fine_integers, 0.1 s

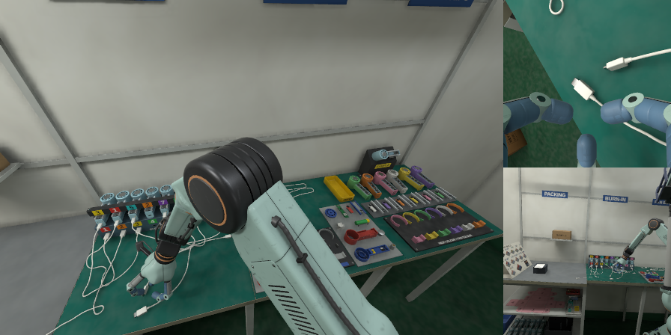R 423 326 73, -3 53 -85, 8 -85 -53, 28, tips 0 -22 133, 19 11 133, -19 11 132. Base. Camera 50 169 731, 71 -38 -59, -47 -88 0
42270,32636,7318,-25834,-1165,137,2830,0,-2225,13250,1910,1087,13265,-1937,1089,13239,0,0,0

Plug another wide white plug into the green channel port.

42159,32730,7059,-25832,-1135,147,2736,0,-2073,13200,1762,993,13212,-1789,1044,13186,2,-1,0
